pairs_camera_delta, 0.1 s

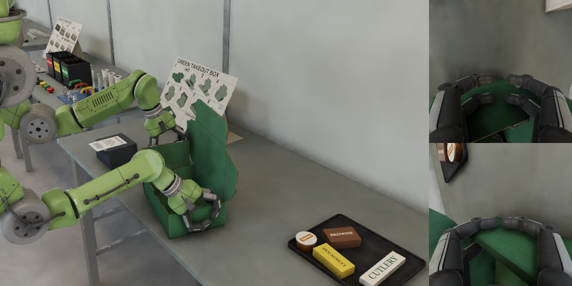R -11 209 1173, 62 61 50, -68 73 -6, 6, tips 19 -12 129, 18 10 128, -18 22 129, -18 -10 128. L -135 28 1375, 32 78 53, 86 -48 19, 16, tips 18 16 131, 18 -16 131, -18 -16 131, -18 16 130. Base. Camera 1522, 1 -91 -42

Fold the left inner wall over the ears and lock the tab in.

R: position x=+1 y=+8 z=+1 rotation rx=+0.3 ry=+0.6 rz=-1.2 grip=+5 thumb thumb_x=+0 thumb_y=-2 thumb_z=+0 index index_x=+0 index_y=+3 index_z=+1 middle middle_x=+0 middle_y=+4 middle_z=+1 ring ring_x=+0 ring_y=-3 ring_z=+1 | L: position x=+16 y=+7 z=-27 rotation rx=+3.0 ry=+3.0 rz=-6.3 grip=+1 thumb thumb_x=+0 thumb_y=+1 thumb_z=+0 index index_x=+0 index_y=+0 index_z=+0 middle middle_x=+0 middle_y=+0 middle_z=+0 ring ring_x=+0 ring_y=+0 ring_z=+0
